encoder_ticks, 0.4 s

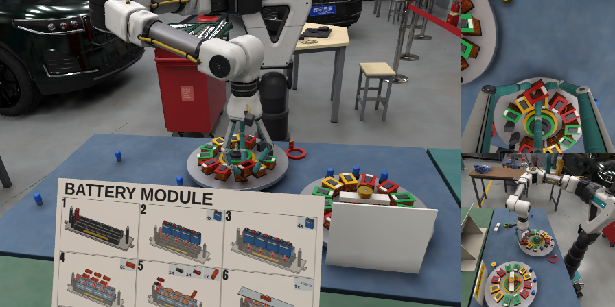R joints 95 40 -107 102 -91 75 -6, 485 -115 84, 1 0 -100, -39 -92 0, 35, tips 0 -25 199, 20 12 199, -21 12 199. Torso joints 386. Base. Camera 1268 -119 573, -87 -4 -49, -2 100 -4
3130,2506,833,3205,1013,2904,1982,35,0,-25,199,20,12,199,-21,12,199,386,0,0,2048

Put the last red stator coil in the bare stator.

3155,2499,811,3427,977,2904,2218,20,0,-17,197,13,7,197,-11,5,196,381,0,0,2048
